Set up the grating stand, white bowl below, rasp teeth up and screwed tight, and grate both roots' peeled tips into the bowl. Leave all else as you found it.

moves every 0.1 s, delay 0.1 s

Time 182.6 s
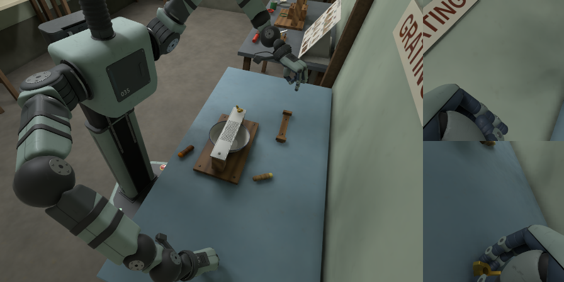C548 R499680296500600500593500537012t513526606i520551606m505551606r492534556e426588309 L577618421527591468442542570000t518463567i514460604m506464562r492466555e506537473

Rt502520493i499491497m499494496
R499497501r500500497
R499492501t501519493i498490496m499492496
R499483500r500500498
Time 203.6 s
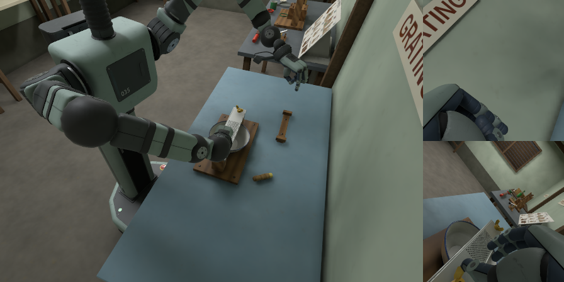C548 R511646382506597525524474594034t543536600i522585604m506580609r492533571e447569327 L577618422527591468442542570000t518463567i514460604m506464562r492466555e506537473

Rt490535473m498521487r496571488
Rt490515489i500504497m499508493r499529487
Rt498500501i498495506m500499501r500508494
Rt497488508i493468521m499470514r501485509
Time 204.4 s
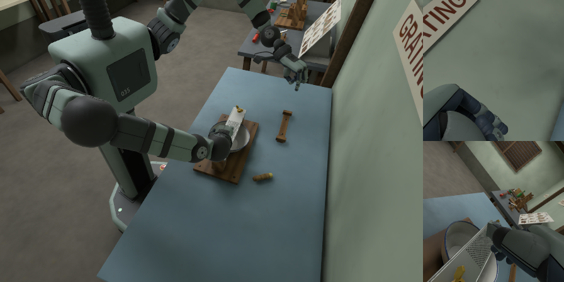C548 R511646382506597525524474594000t540566575i514567608m503557597r488562598e447569327 L577618422527591468442542570000t518463567i514460604m506464562r492466555e506537473

Rt487484495
Rt495494498m501499494
R497501499r500500497
R488509497500500499500t499499499i500498499
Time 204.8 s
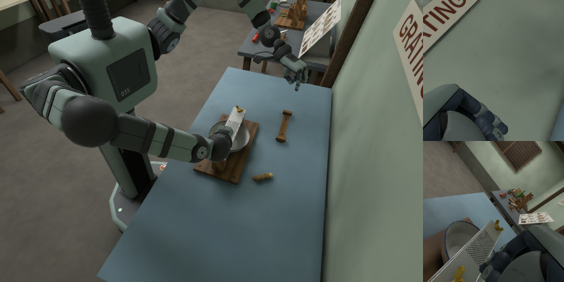C548 R511646382506597525524474594000t520539568i515542605m505537565r492533557e447569327 L577618422527591468442542570000t518463567i514460604m506464562r492466555e506537473

R481518496t499499499m500500499
R485521497t498499499
R493518498i500499500e501513496
R498510499t499499500i500498500
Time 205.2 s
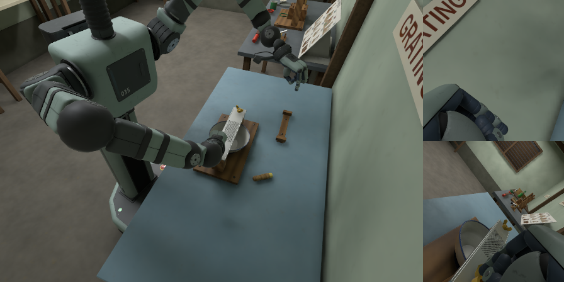C548 R506652380506596525523474594000t519538567i515540604m505537563r492534556e445571325 L577618421527591468442542570000t518463567i514460604m506464562r492466555e506537473

R499503500i500499500
Ri500501500
hold
R499499501i500501500
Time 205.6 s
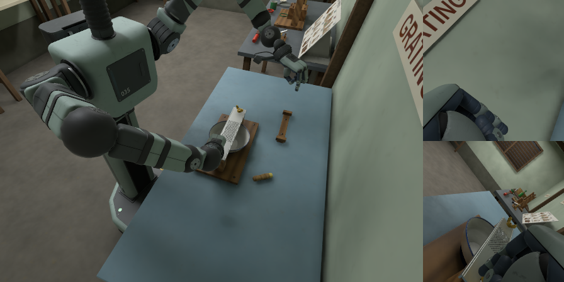C548 R506655380506597525524474594000t518537567i515540604m505537563r492534556e446573325 L577618422527591468442542570000t518463567i514460604m506464562r492466555e506537473

R503499509500501500500
R509499516i500501500
R517499513
R521499503i499504502
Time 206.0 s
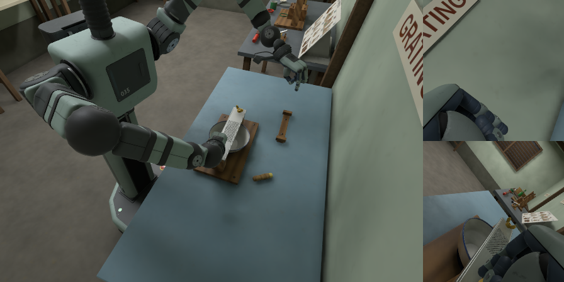C548 R508654384506597525524474593000t518537567i515537603m505537563r492534556e448574327 L577618421527591468442542570000t518463567i514460604m506464562r492466555e506537473

R519500491i499506502
R514500481i499505502
R502500477
R490499478i499500500
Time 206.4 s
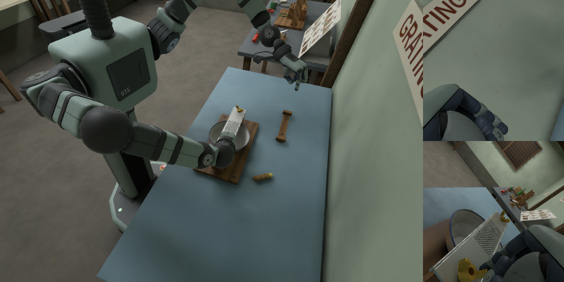C548 R515654382506597525524474593000t518537567i514544606m505537563r492534556e451577329 L577618422527591468442542570000t518463567i514460604m506464562r492466555e506537473

R480499487i500497499
R475499498
R478499510i501494498
R486499519i501494498
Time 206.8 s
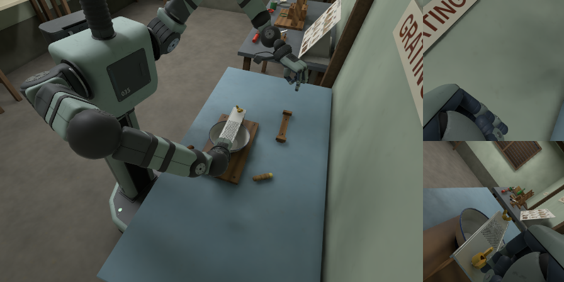C548 R510654377507597525525474593000t518537567i514544606m505537563r492534556e446575325 L577618421527591468442542570000t518463567i514460604m506464562r492466555e506537473

R498500523i501496499
R510500520
R518500510
R522500499i499503501
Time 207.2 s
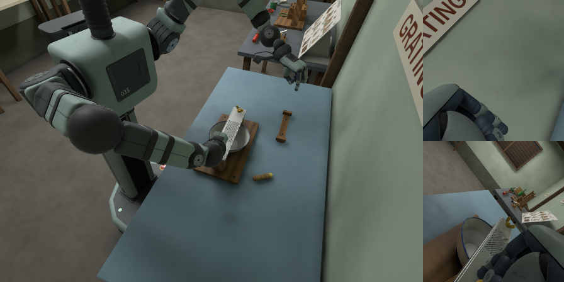C548 R508655384506597525524474593000t518537567i516534602m505537563r492534556e449574328 L577617421527591468442542570000t518463567i514460604m506464562r492466555e506537473

R517500487i499504501
R511500478i499505502
R498501476i498506502
R485501481i499504501
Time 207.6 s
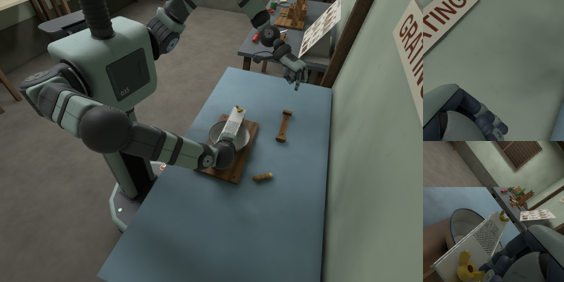C548 R515654381506597525524474593000t518537567i514541605m505537563r492534556e451577329 L577618422527591468442542570000t518463567i514460604m506464562r492466555e506537473

R477499492i500499500e487493488
R475499504i500495499e490493492
R481499515e497495499
R490500522e504500504
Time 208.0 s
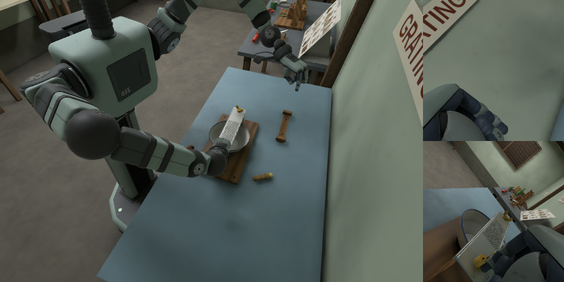C548 R509655377507596525525474593000t518537567i514545606m505537563r492534556e446574325 L577618421527591468442542570000t518463567i514460604m506464562r492466555e506537473

R505499523i500499500
R515500517
R521500504
R521500493i499504501
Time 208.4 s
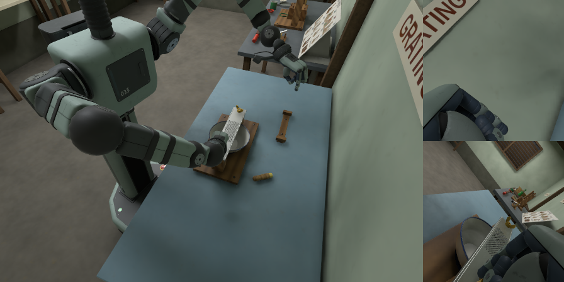C548 R509655385506597525524474593000t518537567i515536603m505537563r492534556e449575328 L577617421527591468442542570000t518463567i514460604m506464562r492466555e506537473

R514499482i499504501
R504500476i499503501
R491500477
R481499485i499503501
